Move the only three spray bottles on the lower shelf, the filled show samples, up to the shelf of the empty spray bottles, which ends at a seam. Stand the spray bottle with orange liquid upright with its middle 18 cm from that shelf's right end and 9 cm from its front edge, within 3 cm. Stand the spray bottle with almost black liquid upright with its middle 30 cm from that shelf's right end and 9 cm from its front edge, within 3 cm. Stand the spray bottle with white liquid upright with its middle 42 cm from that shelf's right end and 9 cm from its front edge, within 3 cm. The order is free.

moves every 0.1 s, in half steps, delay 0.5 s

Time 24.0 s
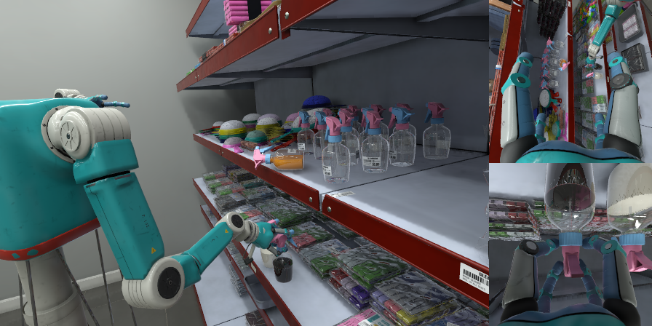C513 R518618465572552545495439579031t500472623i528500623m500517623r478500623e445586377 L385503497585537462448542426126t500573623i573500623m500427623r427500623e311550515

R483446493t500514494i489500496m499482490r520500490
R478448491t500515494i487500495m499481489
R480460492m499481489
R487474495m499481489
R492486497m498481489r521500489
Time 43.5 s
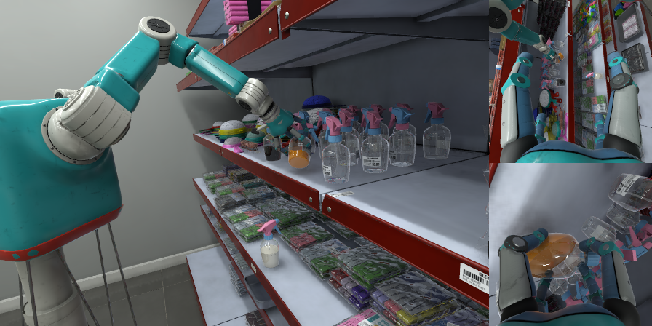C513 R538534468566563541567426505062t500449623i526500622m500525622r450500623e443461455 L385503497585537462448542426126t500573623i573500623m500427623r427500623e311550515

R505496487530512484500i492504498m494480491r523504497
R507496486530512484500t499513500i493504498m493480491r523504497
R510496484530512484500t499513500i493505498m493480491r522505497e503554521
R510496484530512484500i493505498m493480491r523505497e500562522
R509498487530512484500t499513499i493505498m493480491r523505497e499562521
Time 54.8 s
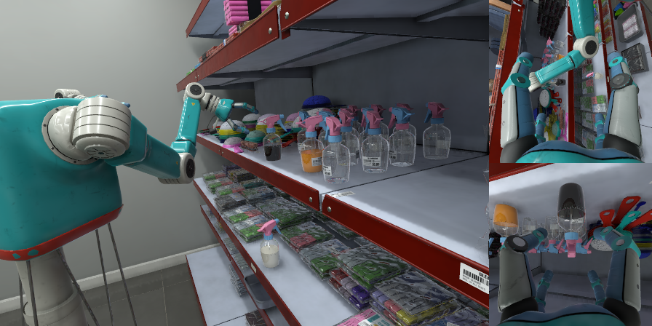C513 R501521511585551508529440575090t500448623i551500623m500552623r448500623e443545457 L385503497585537462448542426126t500573623i573500623m500427623r427500623e311550515

R515500499t500503500i497500500m500497500r503500500
R529504501t500504500i493500500m500494500r506500500
R539506503t500502500i497500500m500497500r503500500
R547506502499500498500t500503500i497500500m500496500r504500500
R549506501i496500500m500495500r505500500
R547506502t500503500
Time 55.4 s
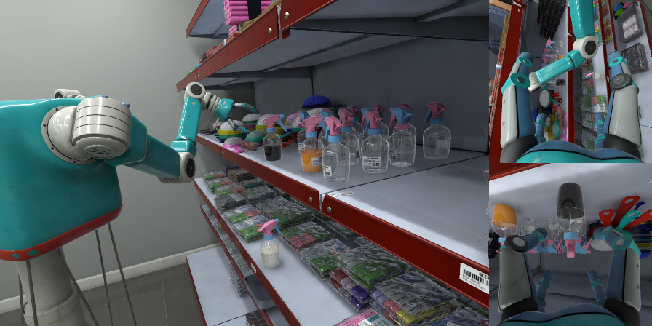C513 R503522511585551508529440575088t500449623i551500623m500551623r449500623e444545457 L385503497585537462448542426126t500573623i573500623m500427623r427500623e311550515

R543504502t500504500i496500500m500496500r504500500
R531502501t500501500i499500500m500499500r501500500
R518500500t500505499i492500499m500492499r508500499
R508498498t500503500i499500500m500499500r501500500
Rt500507499i491500499m500491499r509500499
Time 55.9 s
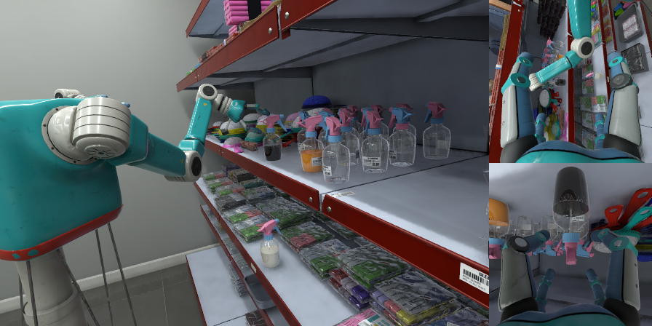C513 R516524512586551508529440575077t500454623i544500623m500544623r456500623e450544456 L385503497585537462448542426126t500573623i573500623m500427623r427500623e311550515

Rt500500501i502500500m500502500r498500500
R499496498t500503500i497500500m500497500r503500500
Rt500504501i496500501m500496501r504500501
Rt500505500m500496500
Rt500505500i495500500m500495500r505500500
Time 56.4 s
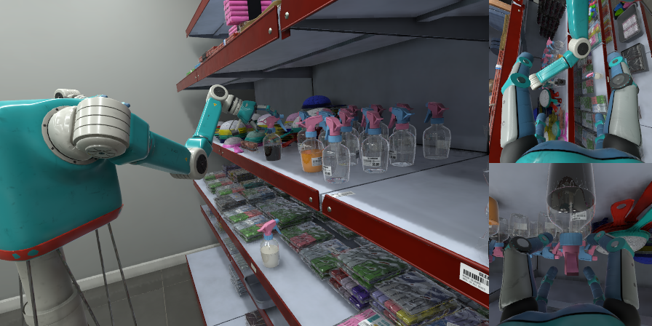C513 R521525513586551508529440575067t500459623i540500623m500539623r461500623e453543455 L385503497585537462448542426126t500573623i573500623m500427623r427500623e311550515

Rt500506500i495500500m500495500r506500500
Rt500505500i495500500m500495500r506500500
Rt500505500i495500500m500495500r506500500
Rt500506500i495500500m500495500r506500500
Rt500501500i499500500m500495500r506500500
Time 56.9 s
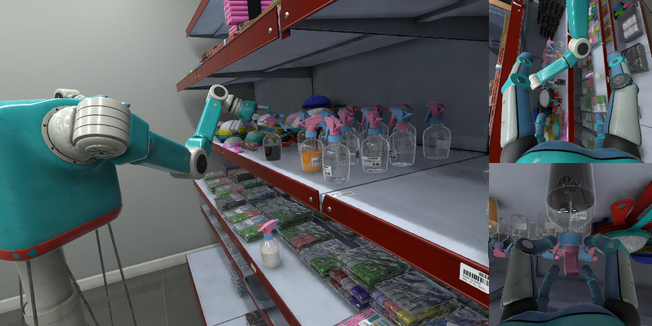C513 R521525513586551508529440575054t500466623i533500623m500533623r467500623e453543456 L385503497585537462448542426126t500573623i573500623m500427623r427500623e311550515

Rm500495500r506500500
Ri500500499m500495500r506500499
Rm500495500r506500499
Rm500495500r506500500
Rm500495500r501500500
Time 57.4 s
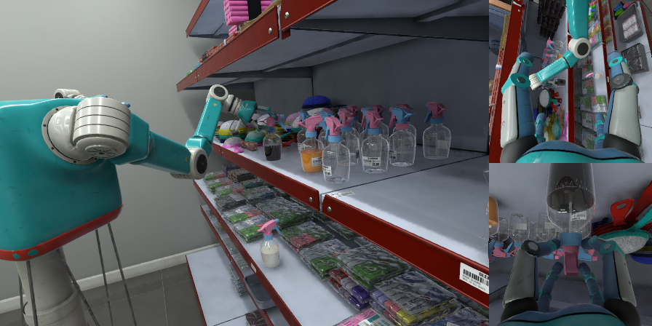C513 R521525513586551508529440575042t500471624i530500624m500527623r475500624e453543456 L385503497585537462448542426126t500573623i573500623m500427623r427500623e311550515

Rt500505499i494500499m500495498r505500498
Rt500511496i485500495m500487493r514500493
Rt500517493i478500491m500479488r522500488
Rt500516493i477500490m500478488r522500487
Ri478500491m500479489r521500488
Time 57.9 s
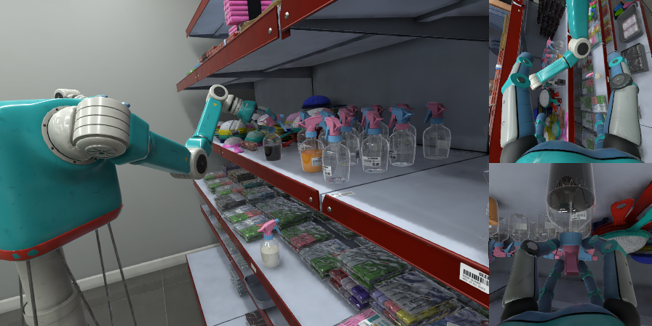C513 R521525513586551508529440575037t500471624i531500623m500521624r480500624e453543456 L385503497585537462448542426126t500573623i573500623m500427623r427500623e311550515

R499490498m500480489
R499480498
R501472497
R499472498
R496480497
hold
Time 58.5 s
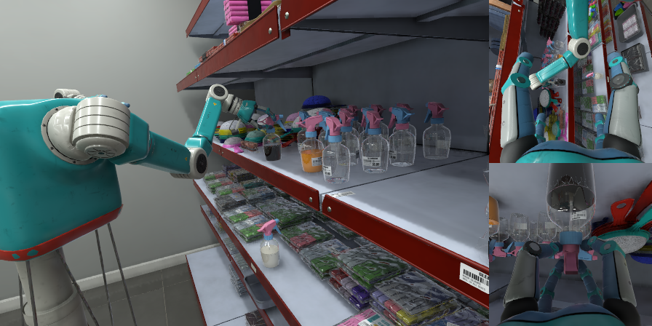C513 R520525513585551508529440575029t500477622i528500622m500519622r483500622e453542456 L385503497585537462448542426126t500573623i573500623m500427623r427500623e311550515

hold
R499496498
R500496496
R504496489
R509496478
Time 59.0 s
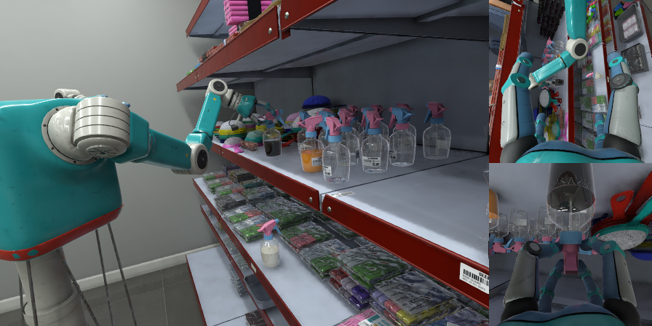C513 R521520513586551508529440575029t500477622i528500622m500519622r483500622e454540457 L385503497585537462448542426126t500573623i573500623m500427623r427500623e311550515

R520496459
R531496443
R538498431
R541498427
R537500434
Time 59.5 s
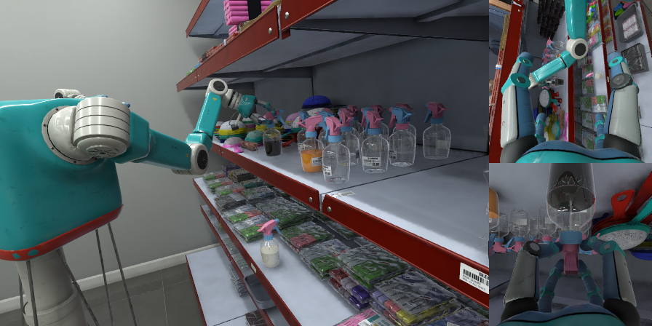C513 R522521511586551508529440575029t500477622i528500622m500519622r483500622e454541456 L385503497585537462448542426126t500573623i573500623m500427623r427500623e311550515

R528502447
R519506465
R508512480
R502514490
R500514496t500509496i484500494m500485492r516500492
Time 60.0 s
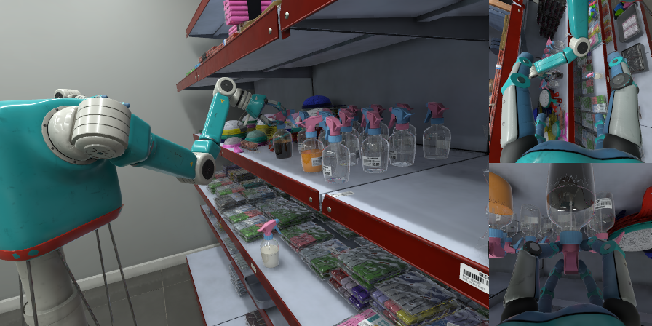C513 R531521495585551508529440575029t500477622i528500622m500519622r483500622e460548449 L385503497585537462448542426126t500573623i573500623m500427623r427500623e311550515

Rt500503499i494500499m500495498r506500498
Rt500499500i501500500m500501500r499500500
Rt500498500i502500500m500502500r498500500
Rt500496501i502500500m500503500r497500500
R497500499t500494501i503500500m500504500r496500500
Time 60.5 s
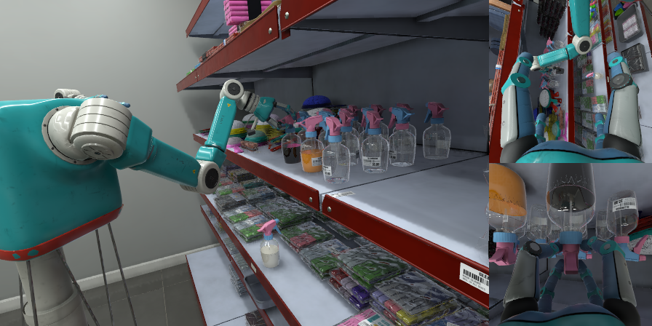C513 R535525489585551508529440575029t500477622i528500622m500519622r483500622e461552446 L385503497585537462448542426126t500573623i573500623m500427623r427500623e311550515

Rt500483501i513500500m500518500r479500500
Rt500470501i522500500m500525500r470500499
Ri516500500m500520500r478500500
Rt500492500i506500500m500511500r489500500
Rt500502500i499500500
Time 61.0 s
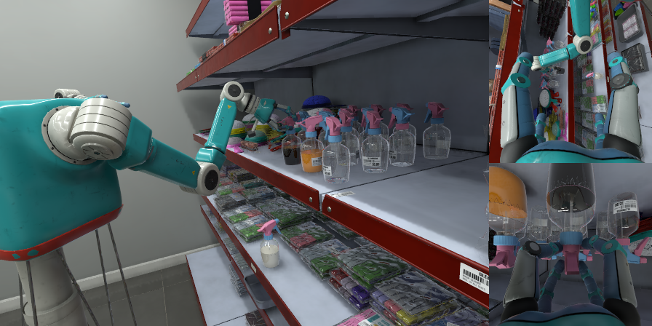C513 R535525489586551508528440575032t500476621i531500623m500522622r480500623e461552446 L385503497585537462448542426126t500573623i573500623m500427623r427500623e311550515

Rt500505500
Ri498500500
hold
hold
hold
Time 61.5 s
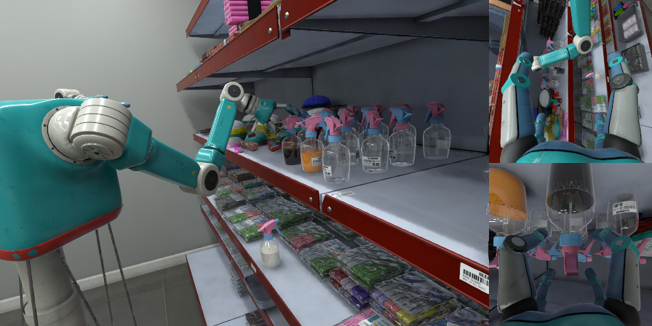C513 R535525489585551508529440575082t500450623i549500623m500546623r454500623e461552446 L385503497585537462448542426126t500573623i573500623m500427623r427500623e311550515

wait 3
R489496496t500499501i501500500m500501500
R475496494t500497501i502500500m500503500r498500500
R455496493
R440496491t500497500i504500500m500504500r496500500
R430496489
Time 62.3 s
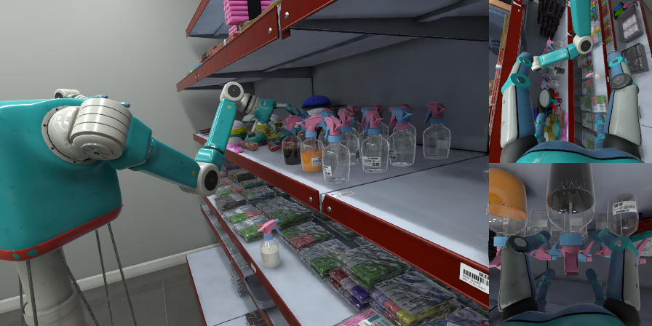C513 R535525489585551508529440575079t500453623i547500623m500546623r453500623e461552446 L385503497585537462448542426126t500573623i573500623m500427623r427500623e311550515

R430498487t500498500m500503500r497500500e450516506
R427502477e425520509
R422506466m500501500e425526500
R423514459
R428524457501500502500
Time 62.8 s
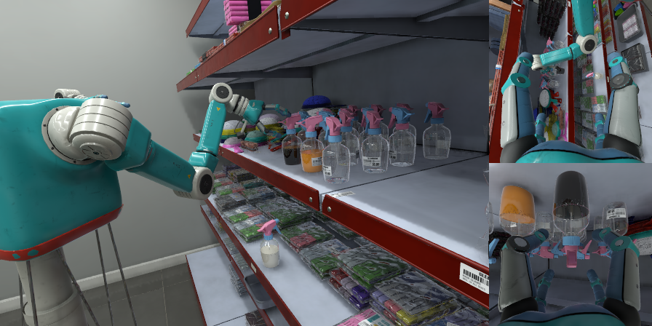C513 R522525487586551508528440575087t500450623i550500623m500550623r450500623e455556446 L385503497585537462448542426126t500573623i573500623m500427623r427500623e311550515

R442546461499492503500e461550450
R454570469499484503500e477564424
R470590479499478503500e488572406
R484600485498476501500e485566399
R494604492498476501500e477556396
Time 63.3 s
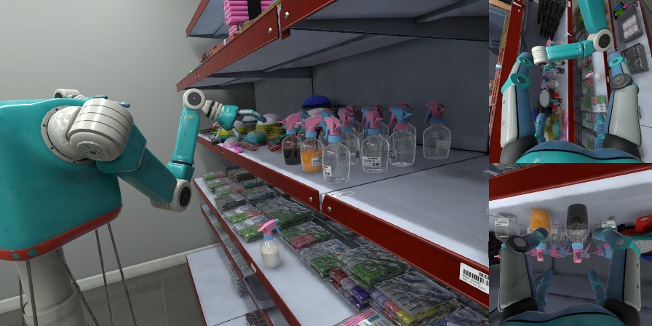C513 R502529479585551509528440575089t500449624i551500623m500551623r449500623e437564444 L385503497585537461448542426126t500573623i573500623m500427623r427500623e311550515

R496606495499474503500
R498606496499474503500
R498606496501474502500
R499606498501474502500
R499606498499474503500
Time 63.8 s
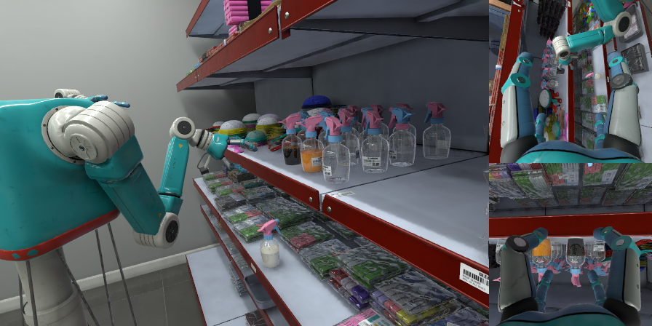C513 R494557474580553527512441580089t500449624i551500623m500551623r449500623e431581419 L385503497585537461448542426126t500573623i573500623m500427623r427500623e311550515

R499606498499474503500
R499602498499474503500
R500590496499476503500
R500574496498480501500
R499552498500486500500
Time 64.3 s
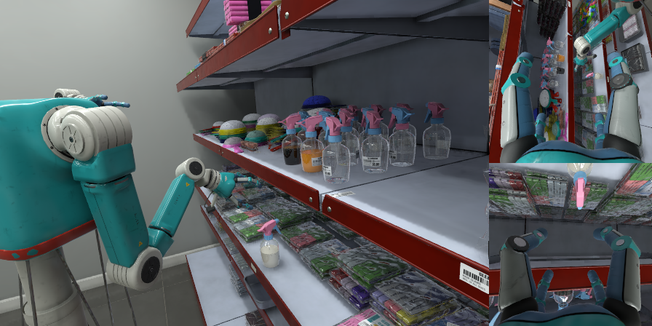C513 R494587474570555545494442581089t500449624i551500623m500551623r449500623e427588393 L385503497585537462448542426126t500573623i573500623m500427623r427500623e311550515

R498530501500492500500
R499512498
hold
hold
R500496500
